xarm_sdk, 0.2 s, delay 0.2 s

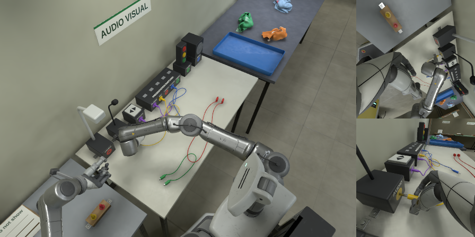R 773 56 36, 50 10 -86, 20 -98 0, 2, tips 18 38 122, 19 62 123, 7 49 67, -11 47 60. L 564 274 332, 30 -95 -8, 3 -7 100, 11, tips 17 -31 122, 18 -71 123, 7 -47 80, -11 -44 71. Base. Camera 36 357 1206, 45 -41 -79, -67 -74 0
right.set_servo_cartesian([772.7, 56.0, 35.5, 179.9, -30.4, 11.5])
right.set_gripper_position(16)
right.move_thumb(17.6, 37.7, 121.5)
right.move_index(19.0, 62.3, 123.1)
right.move_middle(7.2, 49.3, 66.9)
right.move_ring(-11.3, 47.4, 59.7)
left.set_servo_cartesian([564.4, 274.2, 332.2, 94.4, 0.4, 17.5])
left.set_gripper_position(93)
left.move_thumb(16.5, -31.2, 122.0)
left.move_index(17.8, -70.5, 123.4)
left.move_middle(6.7, -46.9, 79.9)
left.move_ring(-10.8, -43.8, 71.1)
base.move(0.0, 0.0, 0.0)

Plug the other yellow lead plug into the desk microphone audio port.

right.set_servo_cartesian([775.3, 56.3, 36.2, 179.9, -30.5, 11.5])
right.set_gripper_position(0)
right.move_thumb(17.8, 50.0, 117.0)
right.move_index(21.2, 50.2, 117.0)
right.move_middle(7.2, 49.3, 66.2)
right.move_ring(-11.3, 46.4, 59.6)
left.set_servo_cartesian([564.2, 274.3, 332.4, 94.5, 0.4, 17.5])
left.set_gripper_position(95)
left.move_thumb(16.6, -31.1, 122.0)
left.move_index(17.8, -69.5, 123.2)
left.move_middle(6.6, -47.1, 80.3)
left.move_ring(-10.8, -43.9, 70.7)
